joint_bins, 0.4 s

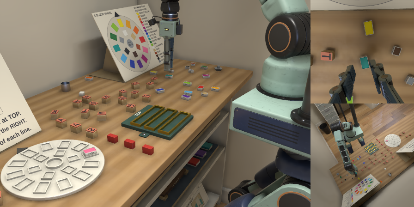R joints 24 41 11 88 -9 52 -36, 563 -158 61, 0 1 -100, 43 -90 -1, 33. Torso joints 302. Base. Camera -229 817 435, 61 -69 -40, -75 -66 0

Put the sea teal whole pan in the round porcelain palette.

129 133 127 124 128 127 128 61 128 128 128 128
